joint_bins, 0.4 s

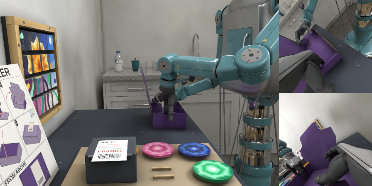R joints -6 11 -3 83 116 -44 -34, 408 -117 67, 16 98 -15, 98 -14 14, 60, tips 15 9 125, 21 84 125, 4 85 126. L joints 47 19 -56 81 55 -82 -53, 447 95 49, 10 34 -94, 13 93 35, 45, tips 15 -5 124, 15 -88 126, 6 -42 71. Torso joints 374. Base. Camera 690 958 322, -14 -97 -18, -99 15 -2

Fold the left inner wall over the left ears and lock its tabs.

122 131 128 140 126 132 134 230 128 116 127 128 136 128 127 139 127 130 133 132 159 132 113 144 76 128 119 128 128 136 129 129 133 118 128 128 128 128
